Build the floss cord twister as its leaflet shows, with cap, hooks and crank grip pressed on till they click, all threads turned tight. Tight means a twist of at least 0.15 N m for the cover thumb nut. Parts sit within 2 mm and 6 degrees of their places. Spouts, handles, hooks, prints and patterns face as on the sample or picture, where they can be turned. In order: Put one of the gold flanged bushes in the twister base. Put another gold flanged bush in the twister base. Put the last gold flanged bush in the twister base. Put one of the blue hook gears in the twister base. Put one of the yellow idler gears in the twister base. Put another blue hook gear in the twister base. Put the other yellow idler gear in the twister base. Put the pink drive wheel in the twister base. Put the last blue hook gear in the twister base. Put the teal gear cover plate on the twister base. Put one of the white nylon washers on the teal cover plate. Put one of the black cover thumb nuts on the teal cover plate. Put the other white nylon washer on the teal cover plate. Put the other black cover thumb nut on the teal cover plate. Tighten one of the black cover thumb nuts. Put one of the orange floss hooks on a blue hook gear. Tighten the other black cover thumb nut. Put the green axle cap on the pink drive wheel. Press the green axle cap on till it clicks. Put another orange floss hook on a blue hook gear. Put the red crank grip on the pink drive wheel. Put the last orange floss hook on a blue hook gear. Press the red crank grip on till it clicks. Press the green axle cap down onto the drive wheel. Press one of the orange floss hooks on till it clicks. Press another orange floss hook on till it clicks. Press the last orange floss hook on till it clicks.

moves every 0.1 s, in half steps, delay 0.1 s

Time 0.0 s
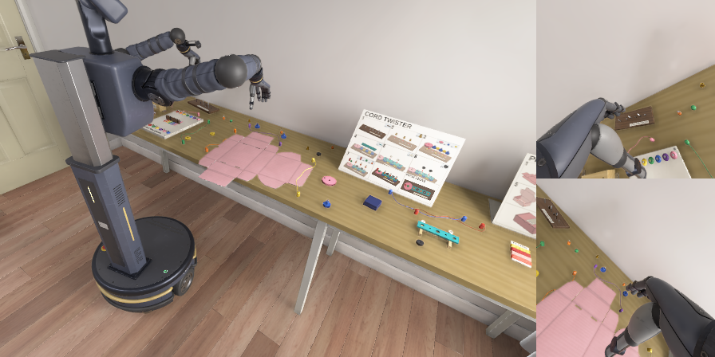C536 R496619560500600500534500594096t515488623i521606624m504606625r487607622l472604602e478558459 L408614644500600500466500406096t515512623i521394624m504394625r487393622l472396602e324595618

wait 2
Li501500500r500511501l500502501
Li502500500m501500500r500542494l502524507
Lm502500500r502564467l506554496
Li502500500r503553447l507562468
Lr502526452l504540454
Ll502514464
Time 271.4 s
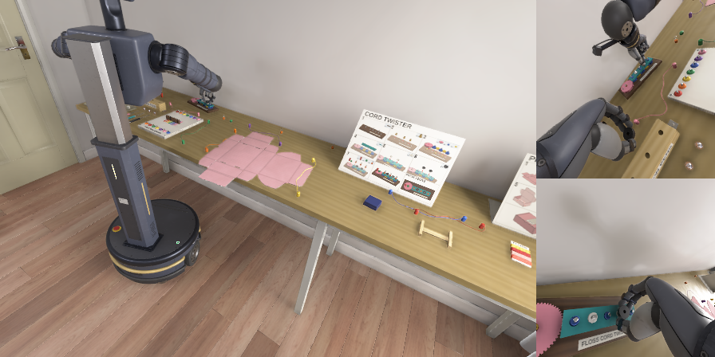C536 R415669687500600501598500522017t515531624i524562625m506563624r490542556l478542551e437616616 L336650680500600500416501446019t515470625i524437625m506436626r491459562l479461557e245593631

R499494497t500499500i500501500m500501500r500499500
R498490499500492500500t499498500i500502500m500502500r500499500
R498490499500452500500t499497500i500502500m500503500
R498494495500410500500t500496500i500503500m500503500
R500498494500390500500t500497500e599480452
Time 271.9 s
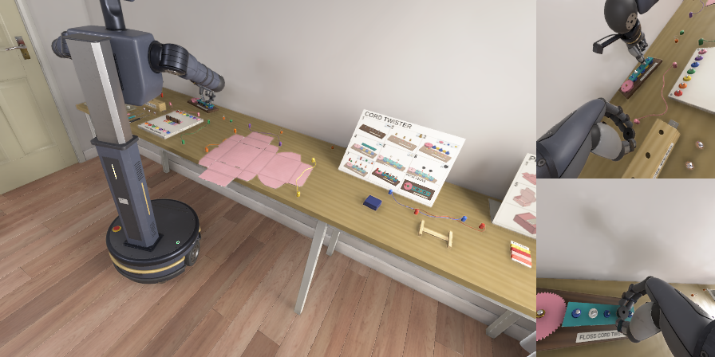C536 R414668687500600500585500553024t514528624i524565625m506567625r490542556l478542551e446616612 L336651680501600500416501446019t515470625i524437625m506436626r491459562l479461557e245593631

R502500494500384500500m500502499
R503500497500384500500i500501500m500501500
R503502497499386502500t500499500i500502500m500501500r500499504l500499501e575464453
R503500499499398502500
R504498500499410502500l500499501e540452483
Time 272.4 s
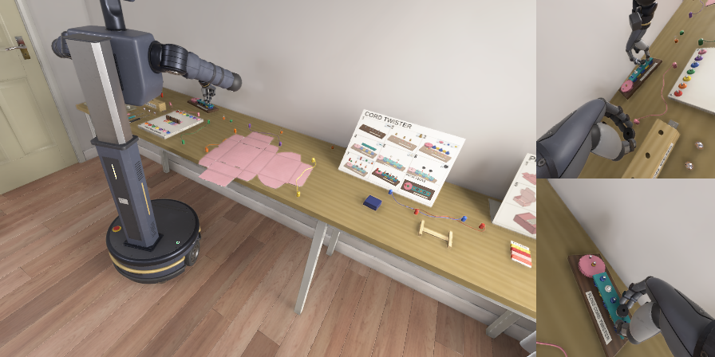C536 R415668686501600499499501600028t514526624i524568625m506568625r490541559l478541551e467607601 L336651680500600500416501446019t515470625i524437625m506436626r491459562l479461557e245593631

R504498501499418502500r500500502l500500501
R503498503499426502500l501500501
R503500503501430503500l501500502
R503500503502432501500
R501500503502430501500
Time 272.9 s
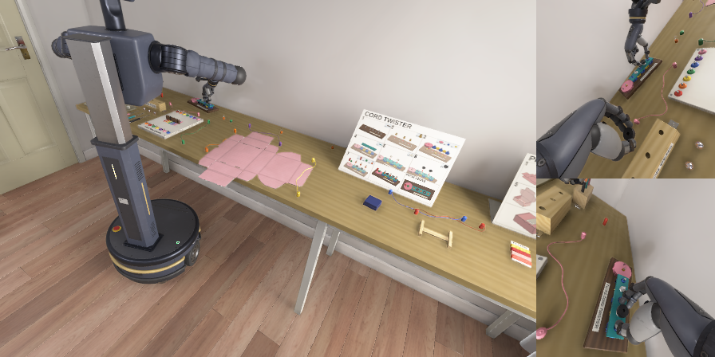C536 R415668686500600500436500577030t515525624i524569625m506569625r490541561l479541553e469601601 L336650680500600500416501446019t515470625i524437625m506436626r491459562l479461557e245593631

R499502504500426500500l500499501
R497506503500424500500t499501500
R495506502500446500500
R497504501499476502500
R501500498500494500500r500500501l500500501
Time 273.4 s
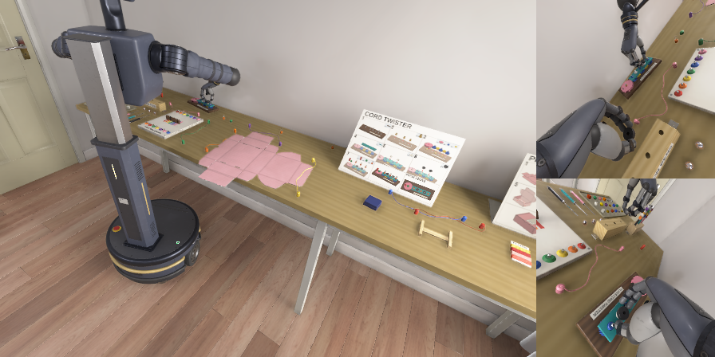C536 R415668687500600500407500536028t514525624i524569625m506567624r490541561l478540554e462604608 L336651680500600500416501446019t515470625i524437625m506436626r491459562l479461557e245593631

Rm500502501
hold
R499502502m501502501
hold
hold
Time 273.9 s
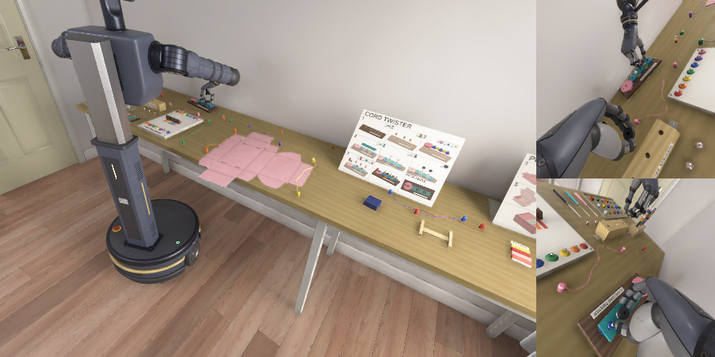C536 R415668687500600500407500536028t514525624i524569625m506567624r490541562l478540555e462604608 L336650680500600500416501446019t515470625i524437625m506436626r491459562l479461557e245593631

R502502501t501500501i500499500m500502502r500499504l501499504
R503502503t501503500i500495500m500497501
Rt501504500r500500504
R501502503500504500500t500505500i500495500m500495500
R501504498500532500500i500496500
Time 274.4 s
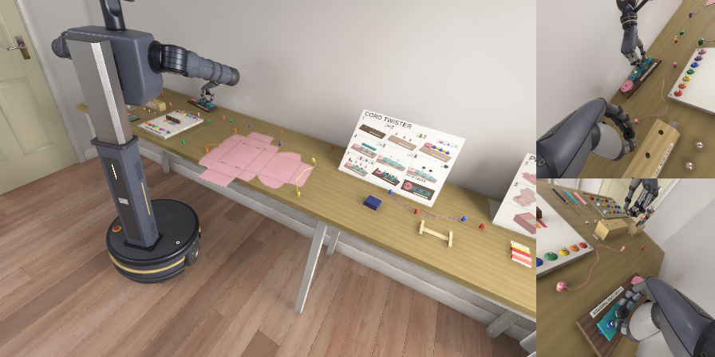C536 R415669687500600500407500537021t515528624i524564625m506564625r490540566l479539559e461604608 L336651680500600500416501446019t515470625i524437625m506436626r491459562l479461557e245593631

R503506497500560500500t500499500i500499500m500499500
R505506493500574500500t501505498i499497499m500498499r500500499
R502504494500572500500t502511497i498494498m500495498r500500497l500501498e529492473
R500504496500568500500t503515496i498492498m499492497l501500497
R496502499500568500500i498491497m499494497r500500497
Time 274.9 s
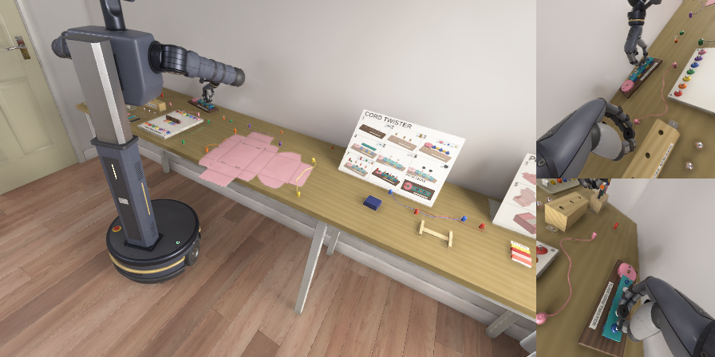C536 R416670687500600500444500583017t513531623i524564625m506562625r490540564l479539558e469603601 L337650680500600500416501446019t515470625i524437625m506436626r491459562l479461557e245593631

R496502499500570500500t503514496i499490497m500493497r500500497l501500497
R496502499500576500500t503515496m500494498
R496500500500582500500r500500497l500500498
R494500500500594500500r500500497l500500498
R493502502500608500500
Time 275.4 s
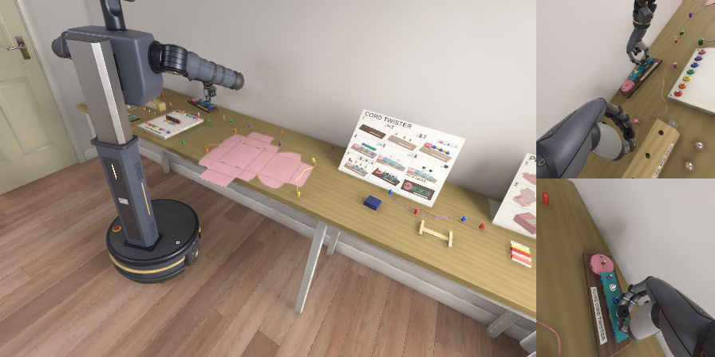C536 R416670686500600500513500599016t512531624i524562625m506561625r491540560l479539554e465609601 L337650680500600500416500446019t515470625i524437625m506436626r491459562l479461557e245593631

R492502504500616500500i498492498r500501497l500501498e422536548
R494500504498618499500
R496500505498616499500
R499502504498616499500t505514496r499501499l500501499e395514553
R500502500499584497500t505513496i498493498r499501499
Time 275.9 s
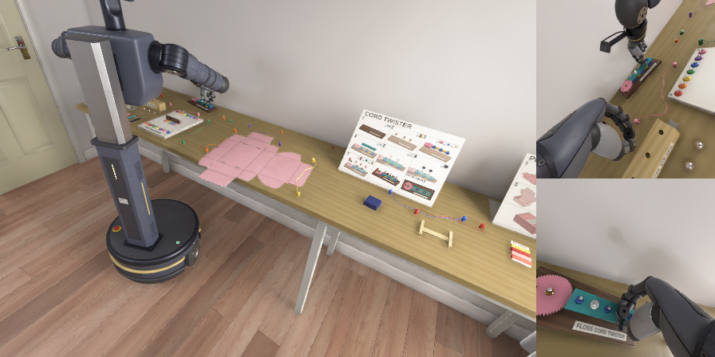C536 R415670687499600501592501538016t512531624i524562625m506561625r491541557l479540552e442617614 L336651680500600500416501446019t515470625i524437625m506436626r491459562l479461557e245593631

R500500500499538497500m500495498l500501499
Rt505512496r500501499l500501499
Rt504513496
Rt504512497i499493498
Rt501506499i500497499m500498499
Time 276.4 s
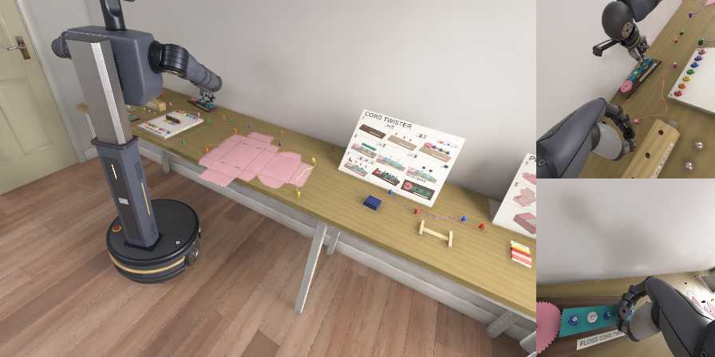C536 R415670687500600501597500522017t514530624i523563626m506561625r490542556l478542551e437617616 L336650680500600500416501446019t515470625i524437625m506436626r491459562l479461557e245593631

R497498501t499500500i500501500m500501500
R497494501t500499500i500502500m500502500r500499500
R497488501t500497500i500503500m500503500
R497486501500466500500t500496500i500504500m500504500
R497492497500420500500t501495500i500505500m500506500r500500503l500498503
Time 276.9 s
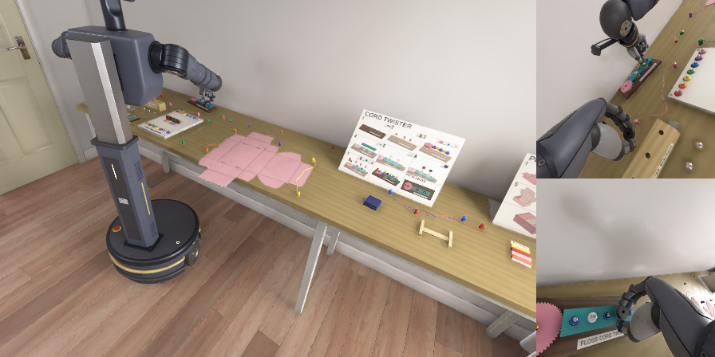C536 R414668688500600500595500531024t513527624i524566626m506565625r490541556l478542551e440616616 L336651680500600500416501446019t515470625i524437625m506436626r491459562l479461557e245593631

R500500494500392500500t501497500m500506500r500499504e598484453
R503502493499386502500t502498500r500499507l501498506
R503500497499384502500m500501500
R501500496500384500500r500500504e580464451
R503500499500394500500l500500502
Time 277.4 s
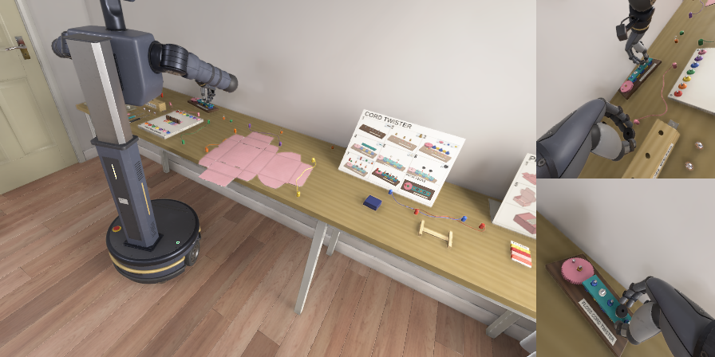C536 R414668687501600499523500597031t515524624i524570626m506570625r490540563l479539557e463610603 L337651680500600500416501446019t515470625i524437625m506436626r491459562l479461557e245593631

R504498500499406502500r500500502l500500502e544454480
R504500500499414502500r500500502
R504500501501422503500l500500502
R503500503501430503500
R505498504499432502500
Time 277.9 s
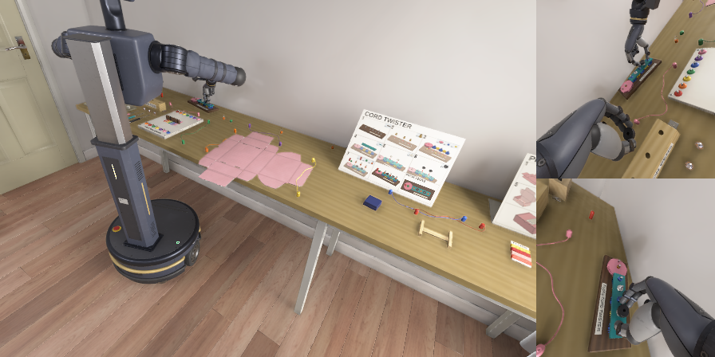C536 R415668687500600500449501586031t515524624i524570626m506570625r490540566l479539560e470601601 L336651680500600500416501446019t515470625i524437625m506436626r491459562l479461557e245593631

R501500503500430500500
R499502504502428501500
R497504503502426501500
R495504502499438502500
R496502500499466502500
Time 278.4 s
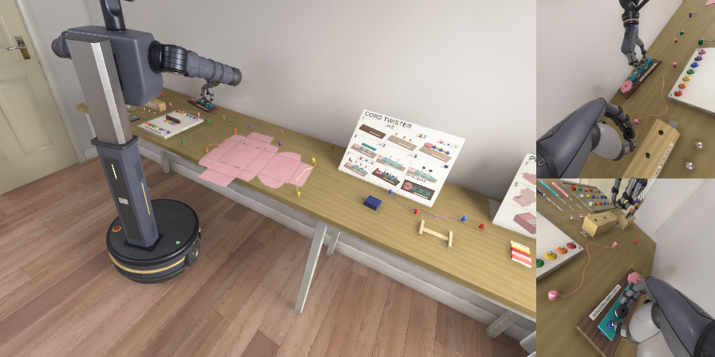C536 R415668688500600500408500540031t515524624i524570626m506569625r490540566l479539560e462604607 L336651680500600500416501446019t515470625i524437625m506436626r491459562l479461557e245593631

R498502499
Rm501502501
hold
hold
Rm500503502
Rt500504501i500494500m500497501
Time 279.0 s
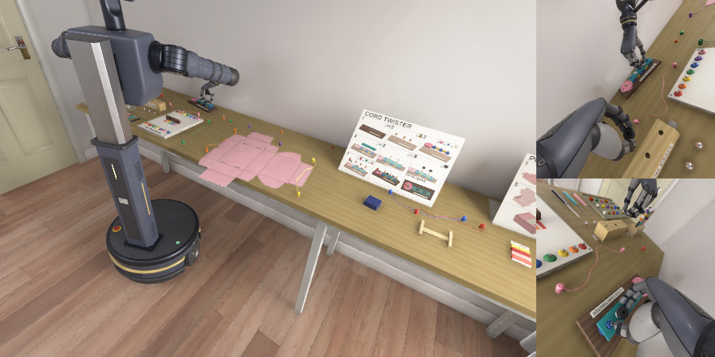C536 R415668687499600500407499536031t515524624i524570626m507568624r490540566l479539560e461605608 L336650680500600500416501446019t515470625i524437625m506436626r491459562l479461557e245593631

R499502502m500497501
Rt500504500i500494499m500496500
R501502503t500506500i500496500m500496500
R502502501501514498500t500505499i500497500m500499500l500500499
R503504499501544498500t501510498i499495499m500497499r500500498l500500498
